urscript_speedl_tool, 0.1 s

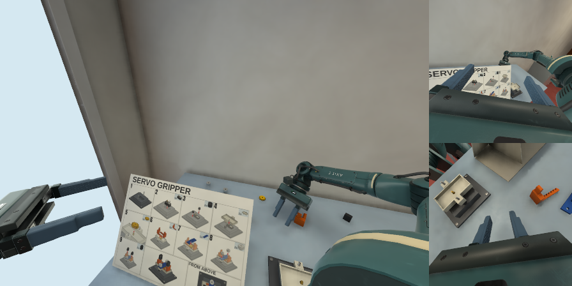R 258 477 394, -52 76 -39, -60 0 80, 39. L -220 196 209, 83 7 55, 55 -12 -82, 110. Base. Camera 1360, 0 39 92, 100 0 0

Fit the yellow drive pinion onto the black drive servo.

speedl(in_tool([-0.058, 0.100, -0.023, -0.49, 0.04, 0.57]), a=5) # right
rq_move(156) # right
speedl(in_tool([0.000, 0.000, 0.000, 0.00, 0.00, 0.00]), a=5) # left
rq_move(0) # left
set_base([0.000, 0.000, 0.00])
